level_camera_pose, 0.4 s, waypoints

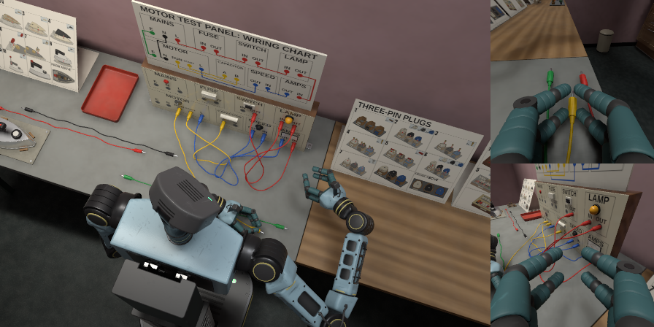R 243 1471 577, -57 29 77, 81 0 59, 22, tips 19 -19 131, 19 19 131, -19 20 131, -19 -19 131. L 69 1649 462, 83 43 -37, -41 0 -91, 2, tips 19 9 131, 19 -9 131, -19 -12 132, -19 12 132. Base. Camera 1682, 2 92 39, 100 -2 0
R561868394443529577581500559022t500500500i500500500m500500500r500500500 L517912366583543463459500409002t500500500i500500500m500500500r500500500 B500500500

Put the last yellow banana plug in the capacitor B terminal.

L520892378590540487480514403003m500511496r500488495
